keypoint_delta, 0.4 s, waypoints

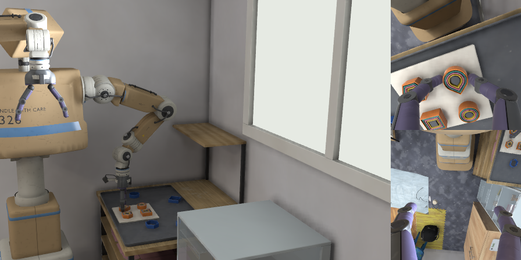R -487 268 1426, 0 100 0, 90 0 43, 126, tips 0 -74 146, 0 74 147. L -304 752 1856, 0 100 0, -7 0 100, 39, tips 0 28 146, 0 -28 147. Base. Camera 781, 0 21 98, 100 -1 0

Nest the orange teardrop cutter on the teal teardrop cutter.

R500500500500500500500500500 L500494500498499529502499471t500515500i500485500 B500500500
